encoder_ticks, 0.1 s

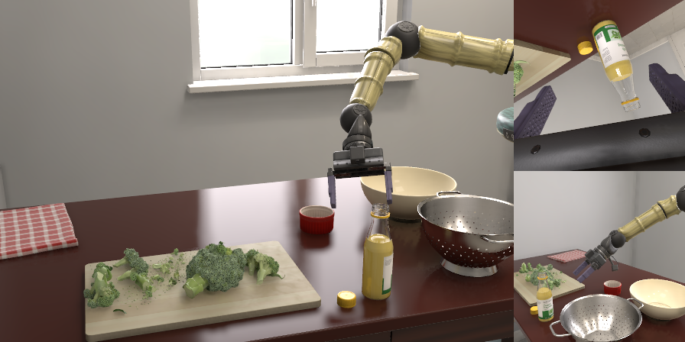R joints 35 76 56 91 -9 20 -70, 653 142 153, 25 73 -63, -90 42 13, 110. Torso joints 727. Camera 1197 1292 617, -25 -92 -30, -96 26 -1
2445,2917,2684,3087,1951,2274,1248,110,727

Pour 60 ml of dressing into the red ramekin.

2435,3003,2744,3037,1914,2308,1163,110,727
